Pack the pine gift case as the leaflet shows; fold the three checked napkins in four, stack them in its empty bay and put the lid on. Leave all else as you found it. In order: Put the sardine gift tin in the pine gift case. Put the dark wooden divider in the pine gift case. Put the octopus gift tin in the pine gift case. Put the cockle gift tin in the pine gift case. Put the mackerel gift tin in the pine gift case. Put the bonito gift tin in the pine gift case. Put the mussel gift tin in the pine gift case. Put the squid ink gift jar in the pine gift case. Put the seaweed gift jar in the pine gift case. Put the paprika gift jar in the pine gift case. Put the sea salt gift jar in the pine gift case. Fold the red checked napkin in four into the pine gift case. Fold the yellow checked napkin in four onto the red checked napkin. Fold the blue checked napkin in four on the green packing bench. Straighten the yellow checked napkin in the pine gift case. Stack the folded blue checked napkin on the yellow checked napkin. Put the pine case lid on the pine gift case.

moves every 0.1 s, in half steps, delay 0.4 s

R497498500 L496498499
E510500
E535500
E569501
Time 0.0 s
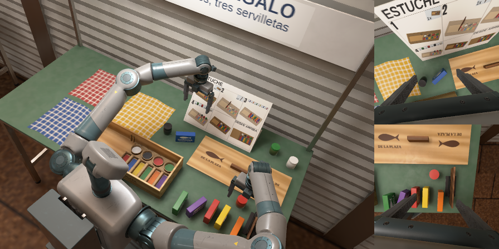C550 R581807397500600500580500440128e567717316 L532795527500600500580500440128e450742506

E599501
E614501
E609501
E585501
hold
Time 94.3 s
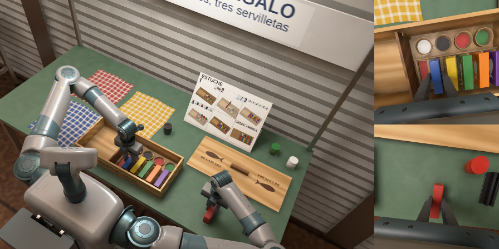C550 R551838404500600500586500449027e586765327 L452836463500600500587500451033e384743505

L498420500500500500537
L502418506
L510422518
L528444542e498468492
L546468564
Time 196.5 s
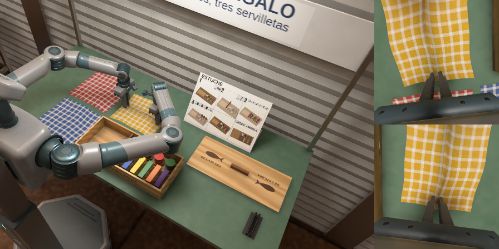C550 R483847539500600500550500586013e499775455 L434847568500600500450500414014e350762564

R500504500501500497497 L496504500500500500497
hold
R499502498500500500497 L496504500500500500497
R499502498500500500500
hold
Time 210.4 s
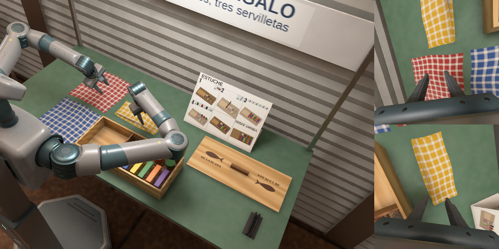C550 R469828526514598516582479554055e504770445 L404822576519592534453539421050e309739575

R481506530494546513500 L417516584476500514500e469522502
R480510533497546506500 L418516581478500513500e480522502
R478516534499548503500 L427514573479500512500e494516501
R476522535500548500500 L438512560483500510500
R475526533500550500500 L454508544488500507500
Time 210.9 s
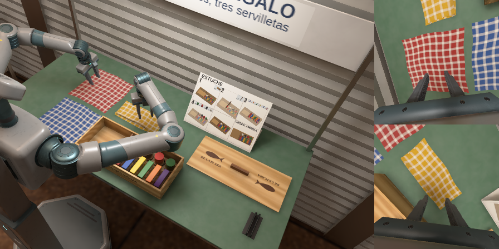C550 R466827533503600502597497524055e500771455 L385825597509598517450519415050e295743576

R474530531502550499500 L469504530493500504500
R475532529502550499500e479518531 L481500516
R472532528502548499500 L491498508499498503500
R478530525500544500500
R480528521500538500500
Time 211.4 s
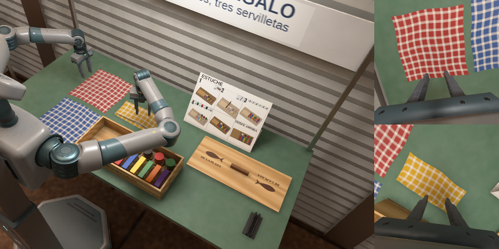C550 R461831540500600500599500490055e495773463 L370828611502600502449502414050e292746577

R486528515500526500500 L501498497
R489530509502516499500
R493534504502508499500
R497536502
R499532498
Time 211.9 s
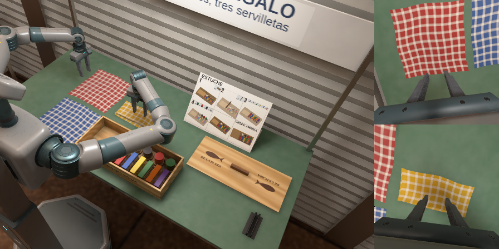C550 R456837546500600500591500458055e491777469 L368829614500600500450500413050e292747577

R499524498
R501518497
R501512497
R499508498
hold
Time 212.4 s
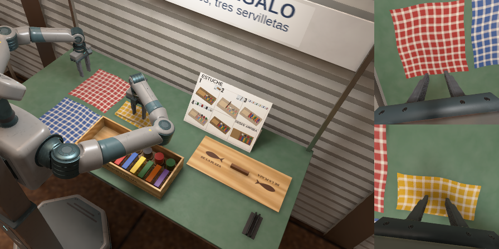C550 R455845547500600500587500451055e489781470 L368829614500600500450500413050e292747577

hold
hold
hold
L501498497
hold
hold
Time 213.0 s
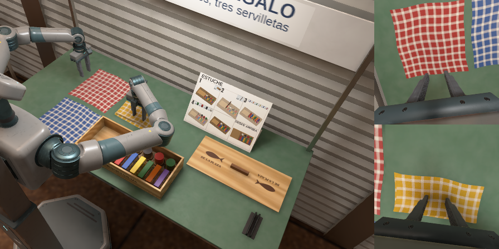C550 R455847547500600500587500451055e489783469 L368829614500600500450500413050e292747577

R501502497 L501498497
R499502498500500500494
hold
R501502497500500500497
R501502497500500500490
R501502497500500500495
R501502497500500500503
R501502497500500500494
hold
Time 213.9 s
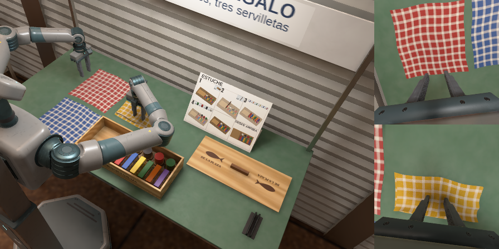C550 R455847547500600500587500451047e489783469 L368829613500600500450500413050e292747577

hold
hold
R501502497500500500494
hold
R501502497500500500494
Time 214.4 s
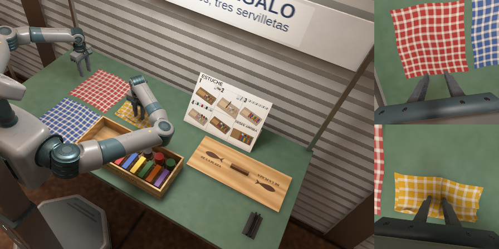C550 R455847547500600500587500451036e489783469 L368829613500600500450500413050e292747577

hold
R499502498500500500494
hold
R499502498500500500494
hold
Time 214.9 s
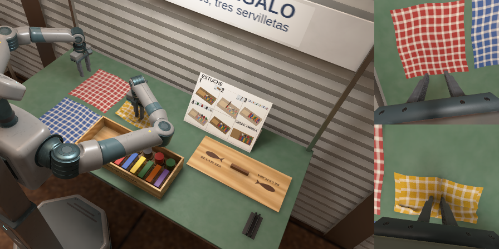C550 R455847547500600500587500451024e489783469 L368829613500600500450500413050e292747577

R501502497500500500496
hold
R498502497500500500497
hold
R498506497500500500497
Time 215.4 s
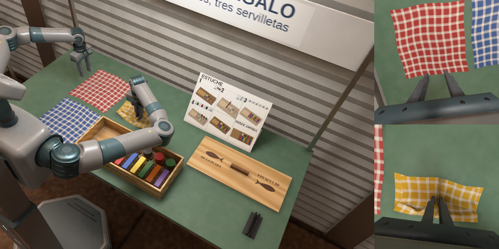C550 R455847548500600500587500451009e489783469 L368829613500600500450500413050e292747577

hold
hold
hold
R500508496498500501509
R500506496498500501516
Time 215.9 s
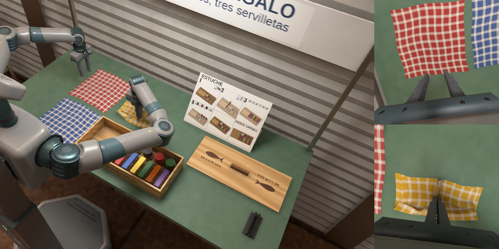C550 R455847548500600501587500451003e489783469 L368829613500600500450500413050e292747577

hold
R501500497500500500507
hold
R501500497500500500507
hold
R501500497500502500507
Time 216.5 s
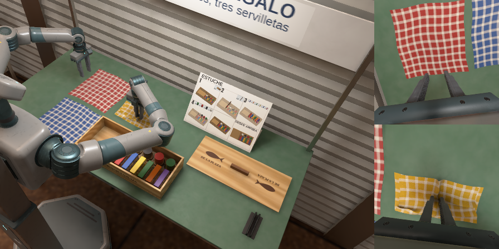C550 R455847547500600500587500451019e489783469 L369829613500600500450500413050e292747577

hold
R501500497500500500507
hold
R501500497500500500508
hold
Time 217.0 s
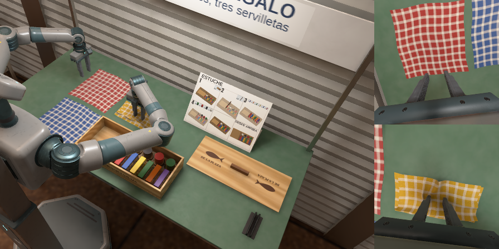C550 R455847547500600500587500451039e489783469 L368829613500600500450500413050e292747577

R499500498500500500507
hold
R501500497500500500507
hold
R501500497
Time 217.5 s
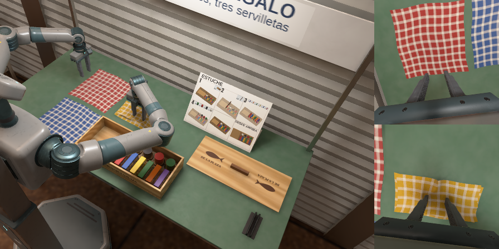C550 R455847547500600500587500451054e489783469 L368829613500600500450500413050e292747577

R501494497
R501484497
R501470497
R499456498
R499444498
R499438498
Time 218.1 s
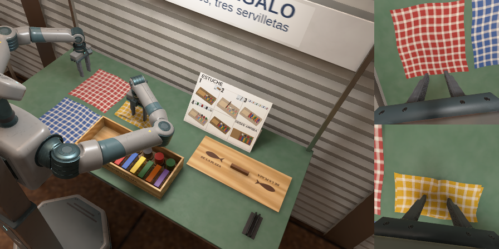C550 R455847547500600500587500451067e489783469 L368829613500600500450500413050e292747577

R499438498e502464508
R501444497
R499454498
R498466497
hold
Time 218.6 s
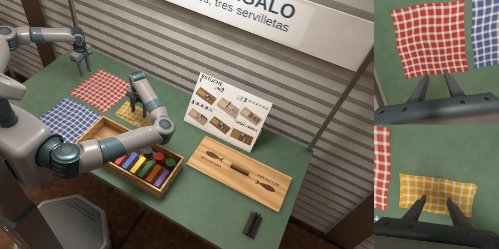C550 R455839548500600500587500451068e490779470 L369829613500600500450500413050e292747577

hold
hold
hold
hold
R501498497
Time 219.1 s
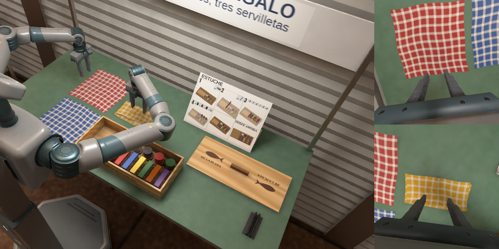C550 R455830547500600500587500451068e490774471 L368829613500600500450500413050e292747577

hold
R502498496
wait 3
R496500500502496499494 L499500498500500500495
R493500504502492499500 L499504498
R486502511500484500494 L499506498
R482502517500478500500 L501508497
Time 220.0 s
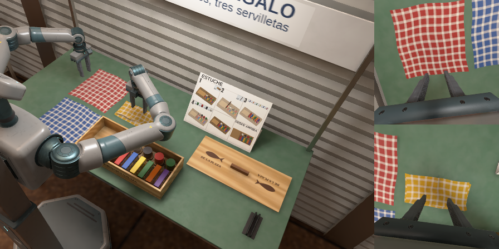C550 R455830547500600500587500451068e491774470 L369829613500600500450500413050e292747577

R475504524500470500494 L501510497
R469504530500462500500 L500514496
R464506533500456500495 L498518497
R461506537500454500500 L498520497
R461506537502452499500 L498522497500502500500
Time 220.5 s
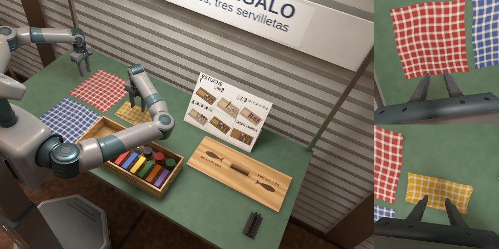C550 R453831549500600500591500459050e489774472 L369830613500600500450500413045e292748577

R460506538502452499500 L500522496
R461506537502452499500 L500520496
R461506537502452499500 L500518496
R461506537500452500500 L498518497
R461506537500452500500 L499518498
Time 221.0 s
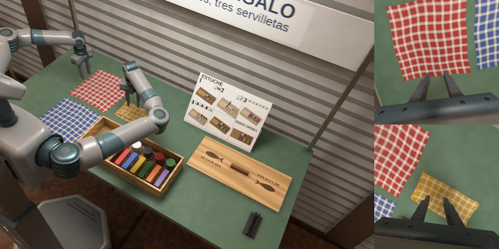C550 R446832557500600500599500489045e483774480 L368834613500600500450500414045e292750577

R461506537500452500500 L501518497
R461506537503454501500e461490539 L501516497
R461506537503454501500e460492538 L501514497
R461506537503454501500 L501514497
R461506537502452499500 L501514497
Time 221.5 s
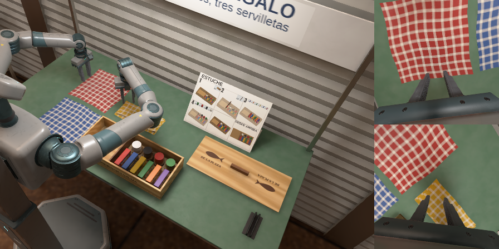C550 R438834565500600499597500524045e476774488 L368839613500600500449500414045e293752577

R463506536502452499500 L500516496e509504499
R461506537502452499500 L501514497e509504499
R463506536500452500500 L501512497
R463506536500454500500 L501510497
R464506533500456500500 L501512497
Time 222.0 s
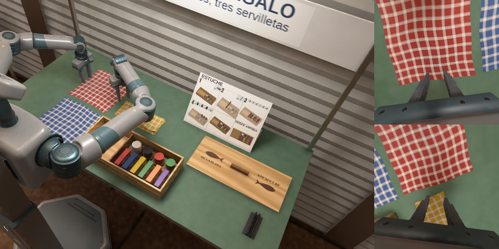C550 R429836573500600500584500555045e468772495 L368842613500600500449500414045e293754577

R470508527502460499500 L499510498
R477510520502466499500 L501506497
R485520514503478501500 L501502497
R491528508 L501502497
R493536504 L501502497
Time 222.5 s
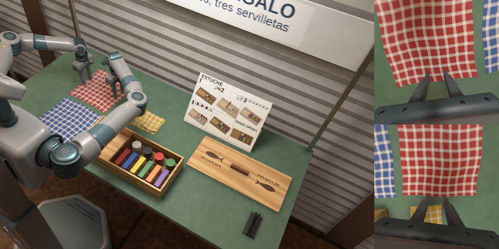C550 R422838580500600499561501579045e457772502 L368846613500600500449500414045e294755577

R498538501500498500500 L501504497
R499532498
R501524497 L501502497
R501516497 L501502497
R501512497 L501504497
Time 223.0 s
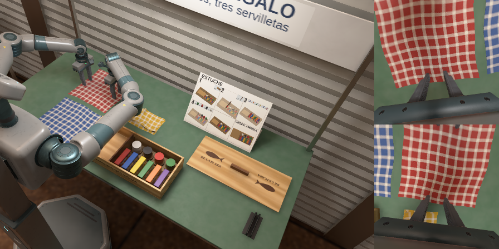C550 R419843583500600500551500586045e453774504 L368847613500600500449500414045e294756577

hold
hold
R501504497
hold
hold
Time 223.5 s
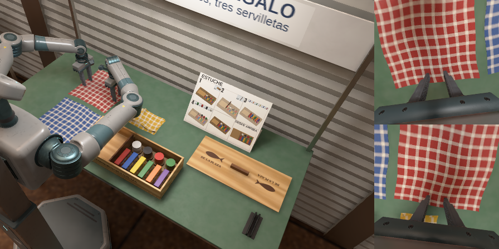C550 R419847583500600500550500586045e451777505 L368847613500600500449500414045e294756577

R501504497500500500494 L501504497500500500494
hold
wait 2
R501504497500500500494 L500504496500500500494
hold
hold
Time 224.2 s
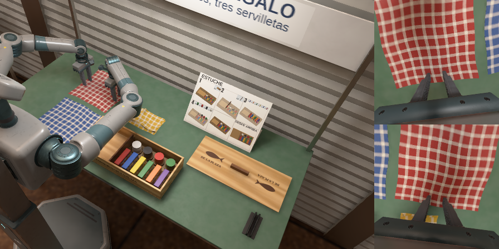C550 R419847583500600500550500586039e451777505 L368847613500600500449500414039e294757577

hold
R501504497501500502494 L501504497500500500494
hold
hold
hold
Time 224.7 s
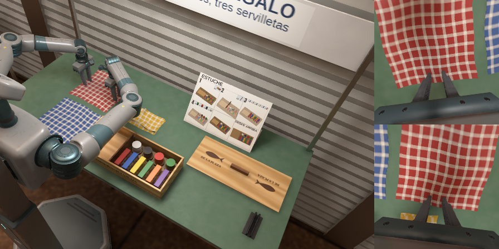C550 R419847584500600500550500586034e451777505 L368847613500600500449500414033e294757577

R501504497500502500494 L501504497500500500494
hold
R501504497500500500494 L501504497500500500494
hold
R501504497500500500494 L500504496500500500494
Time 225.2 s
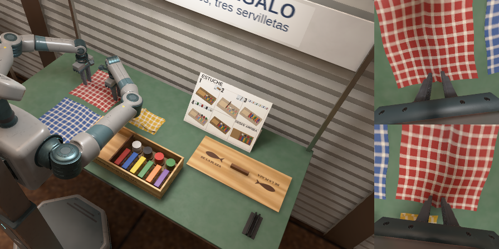C550 R419847584500600500550500586028e451777505 L368847613500600500449500414028e294757577

hold
R501504497500500500496 L498504497500500500496
hold
R500504496500500500497 L499504498500500500497
hold
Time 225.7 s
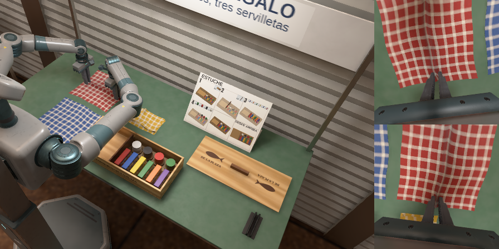C550 R419847584500600500550500586012e451777505 L368847613500600500449500414012e294757577

hold
hold
R501498497500500500497 L499498498500500500497
R501492497 L499492498
R500480496 L499480498
R500466496501500502504e504476502 L498466497500500500504
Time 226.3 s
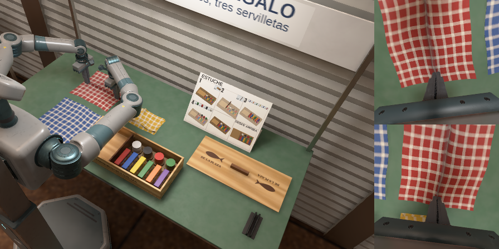C550 R419847584500600500550500586002e451777505 L368847613500600500449500414002e294757577

R501452495e503470505 L500450496
R501444495 L500442496
R501440495 L500440496
R501440497 L499440498
R501438497 L499440498
R501438497 L499440498e506472499
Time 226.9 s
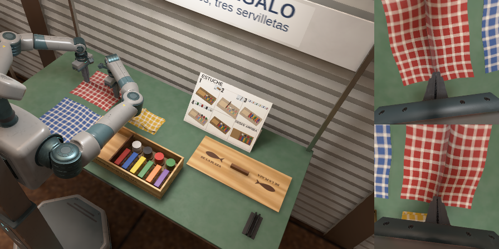C550 R419843584500600500550500586002e452774505 L368843613501600500449500414002e293754577

R500438496 L500438496e505468497
R500438496499502498500 L500436496
R495440491499504498500 L498440497501504502500
R487442487499506498500 L495442499500506500500
R479448480498510501500 L490448499498510501500
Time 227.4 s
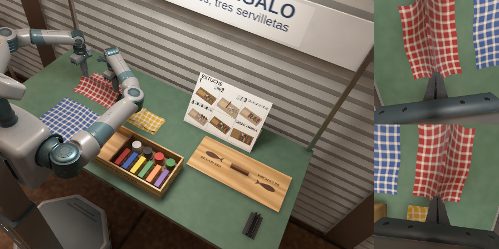C550 R419832584500600501550500586002e453768505 L368832613501600500449500414002e292749577

R470454473498514501500 L486454499498514501500
R462462467498520501500 L483460498499520503500
R453468460498522501500 L479466501499522503500
R447476457497526502500e498492501 L478474499499526503500e501496502
R441480456498526504500 L477482500498526501500e492492498
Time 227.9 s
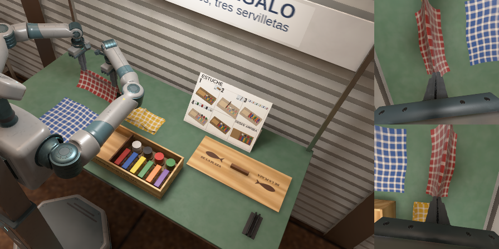C550 R417820582501600500553500585002e453761505 L367820613501600500447500415002e290743576

R439486455498528504500 L476488498498528501500e493496500
R437492456497528502500 L477490497498528501500
R437494456497528502500 L479492496499528503500
R435494457497528502500 L481492495499528503500
R436494459498528504500 L481494495499528503500
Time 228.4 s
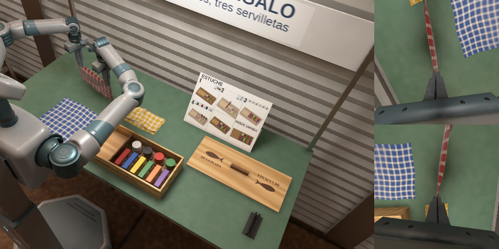C550 R407813575499600499566501575002e454759505 L363813613499600499434498425002e288740575

R434494460498528504500 L481494495499528503500
R435494461499528503500e483490510 L482494492499528503500
R434494462499528503500e483476510 L482494492499528503500
R434494462499528503500e483476510 L483494491499528503500
R434494462498528504500e479490512 L485492490499528503500
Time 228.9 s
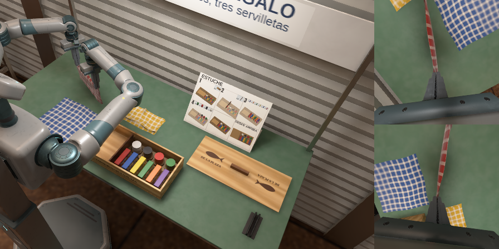C550 R394812567498600498580503561002e452760506 L359812613498600498420497439002e285740575

R436496466498526504500e475500512 L486494488499528503500
R440496468498526504500e473504514 L487494489499526503500
R447496473499522503500e475504512 L488494491499522503500
R455496478499518503500e478504510 L490494492499518503500
R467496483498514501500e482502508 L493496492501514502500
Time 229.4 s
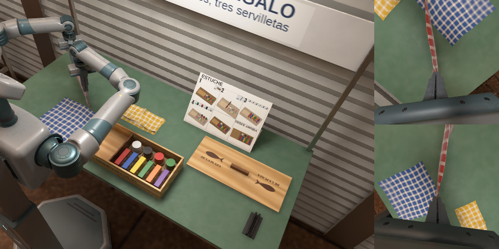C550 R381811559496600498590505543002e449757508 L355811612496600498410495457002e282740575

R476496486498510501500e488502507 L496496493501510502500
Re492500502
hold
hold
hold
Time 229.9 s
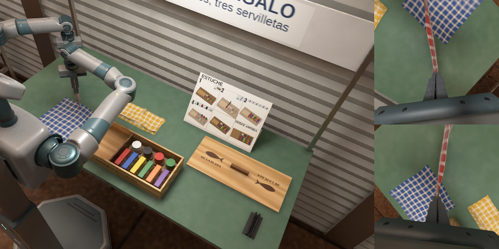C550 R371811555494600498595506530002e444757510 L353811611494600498405493470002e281739574

hold
R500498496
hold
hold
R503500498 L503500498
